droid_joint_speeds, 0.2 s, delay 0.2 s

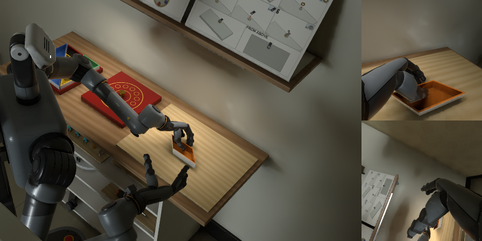R joints -30 18 54 140 -77 62 -113, 354 -317 406, 53 84 13, 82 -48 -31, 96, tips 17 -13 122, 29 106 123, 6 107 125, -18 107 121. L joints 48 41 -75 94 10 -51 125, 639 16 38, 22 -50 -84, -91 -41 1, 20, tips 17 -29 123, 25 -65 125, 6 -65 124, -13 -40 66. Torso joints 660. Base. Camera -78 -1035 1399, 39 61 -69, 89 -44 12

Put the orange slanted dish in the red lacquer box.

[0.00, 0.00, 0.00, 0.00, 0.00, 0.00, 0.00, 0.00, 0.000, 0.000, 0.000, 0.000, 0.000, 0.000, 0.000, 0.000, 0.000, 0.000, 0.000, 0.000, 0.00, 0.00, 0.00, 0.01, -0.01, 0.00, 0.00, 0.81, 0.000, -0.005, 0.000, -0.001, 0.005, -0.002, 0.000, 0.005, 0.000, 0.001, 0.002, 0.006, -0.001, 0.000, 0.000, 0.00]
